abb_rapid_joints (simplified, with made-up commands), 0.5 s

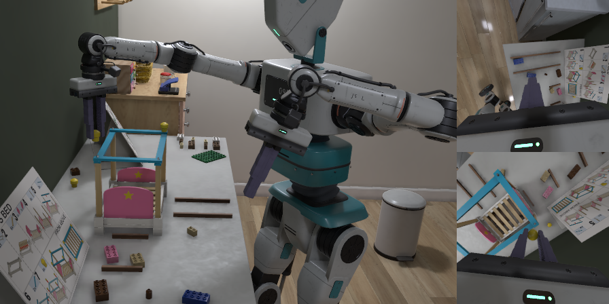R joints 106 12 -106 25 -72 99 -96, 640 -241 321, 0 1 -100, 95 31 0, 26. L joints 132 71 -115 107 104 -80 -80, 477 336 345, 32 -15 -94, 85 -40 35, 0. Torso joints 386. Base. Camera 1041 1140 772, -50 -80 -33, -86 51 6
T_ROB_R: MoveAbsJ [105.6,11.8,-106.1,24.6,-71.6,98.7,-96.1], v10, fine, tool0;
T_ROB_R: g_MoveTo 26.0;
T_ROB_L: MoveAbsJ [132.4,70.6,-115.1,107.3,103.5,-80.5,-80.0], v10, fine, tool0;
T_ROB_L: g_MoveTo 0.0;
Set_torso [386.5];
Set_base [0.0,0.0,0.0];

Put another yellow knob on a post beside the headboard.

T_ROB_R: MoveAbsJ [103.4,11.9,-106.1,25.5,-72.0,96.2,-95.9], v60, fine, tool0;
T_ROB_R: g_MoveTo 0.5;
Set_base [0.0,-0.1,0.0];
